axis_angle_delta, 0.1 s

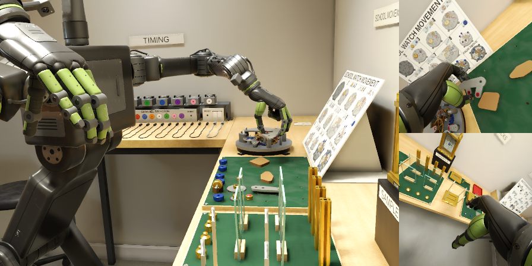R 350 -458 254, 0 0 -100, 100 0 0, 96, tips 15 -12 123, 21 106 124, 4 106 125, -13 107 122, -28 104 102. L 487 265 97, 2 1 -100, -99 -10 -2, 37, tips 15 -20 124, 24 -70 125, 5 -75 125, -10 -43 56, -22 -42 51. Base. Camera 684 -835 344, -36 91 -21, 93 35 -5

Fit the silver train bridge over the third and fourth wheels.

right position: 0.0 0.0 0.0; rotation: -0.25 0.96 -0.14 0.1
left position: -0.6 5.4 0.4; rotation: 0.05 0.08 -1.00 6.0; gripper: 2.3; thumb: 0.3 -3.4 -1.2; index: -0.2 1.9 -0.6; middle: 0.0 1.8 -0.6; ring: 0.0 0.0 0.0; little: 0.1 0.1 0.1
base: 0.0 0.0 0.0
